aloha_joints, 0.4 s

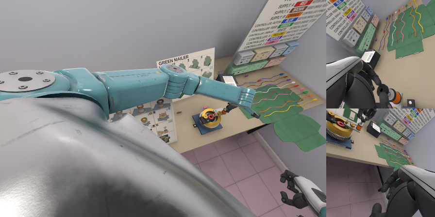R joints 8 84 -44 131 23 -41 60, 339 -329 162, 0 0 -100, 98 20 0, 16, tips 16 25 107, 17 69 107, 6 43 74. L joints 69 -4 -89 55 32 -66 76, 575 -36 152, 1 1 -100, -100 -7 -1, 10, tips 18 -29 106, 18 -64 108, 6 -44 72. Torso joints 431. Base. Head 39 58. Camera 86 44 673, 41 33 -85, 63 -78 0
[1.206, -0.067, -1.556, 0.953, 0.557, -1.148, 1.327, 0.10, 0.018, -0.029, 0.106, 0.018, -0.064, 0.108, 0.006, -0.044, 0.072, 0.134, 1.475, -0.760, 2.283, 0.410, -0.718, 1.050, 0.17, 0.016, 0.025, 0.107, 0.017, 0.069, 0.107, 0.006, 0.043, 0.074, 0.431, 0.000, 0.000, 0.000, 0.681, 1.017]

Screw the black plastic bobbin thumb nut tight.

[1.252, 0.086, -1.596, 0.983, 1.025, -0.718, 0.431, 0.00, 0.018, -0.035, 0.104, 0.018, -0.059, 0.106, 0.007, -0.044, 0.068, 0.135, 1.476, -0.759, 2.284, 0.411, -0.719, 1.051, 0.16, 0.016, 0.025, 0.107, 0.018, 0.069, 0.107, 0.006, 0.043, 0.074, 0.431, 0.000, 0.000, 0.000, 0.680, 1.017]
